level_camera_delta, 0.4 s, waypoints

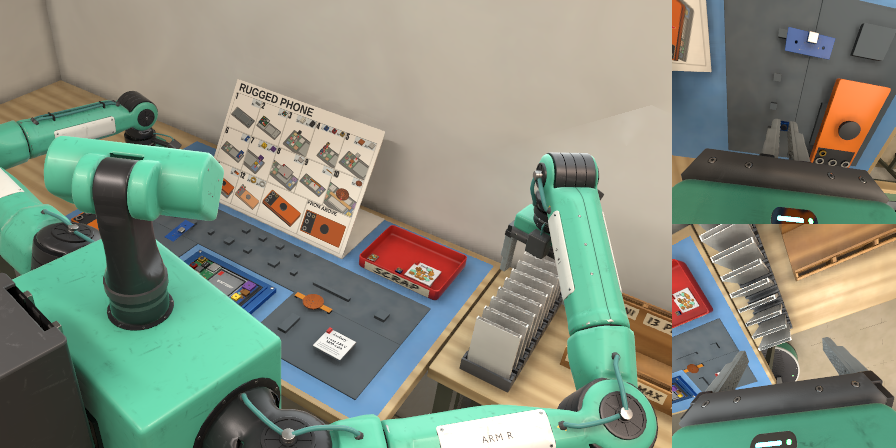R 375 759 882, 0 100 0, 72 0 -70, 110. L -405 933 1363, 0 100 0, -57 0 -82, 12. Base. Camera 996, 3 60 80, 100 -5 0

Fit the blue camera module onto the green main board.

R500500500 L568498370499499499496
